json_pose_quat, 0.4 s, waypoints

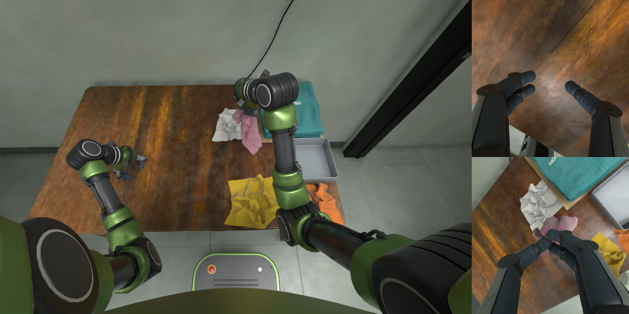R 592 -37 322, 40 -2 -92, -53 -83 -20, 0, tips 0 -8 146, 12 4 147, -12 3 147. L 479 403 92, 8 9 -99, 60 -80 -2, 44, tips 0 31 146, 12 -30 147, -12 -30 147. Base. Head 0 60. Camera 100 1 859, 50 0 -87, 0 -100 0
{"right": {"position": [0.592, -0.037, 0.322], "rotation": [0.048, -0.935, 0.291, -0.196], "gripper": 0.000, "thumb": [0.000, -0.008, 0.146], "index": [0.012, 0.004, 0.147], "middle": [-0.012, 0.003, 0.147]}, "left": {"position": [0.479, 0.403, 0.092], "rotation": [0.028, -0.947, -0.315, -0.054], "gripper": 0.044, "thumb": [0.000, 0.031, 0.146], "index": [0.012, -0.030, 0.147], "middle": [-0.012, -0.030, 0.147]}, "base": [0.000, 0.000, 0.000], "head": [-0.001, 1.049]}

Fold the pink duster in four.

{"right": {"position": [0.588, -0.022, 0.280], "rotation": [0.048, -0.944, 0.271, -0.183], "thumb": [0.000, 0.005, 0.140], "index": [0.012, -0.005, 0.143], "middle": [-0.012, -0.006, 0.143]}, "left": {"thumb": [0.000, 0.030, 0.146], "index": [0.012, -0.030, 0.146]}, "base": [0.000, 0.000, -0.001], "head": [0.002, 1.049]}
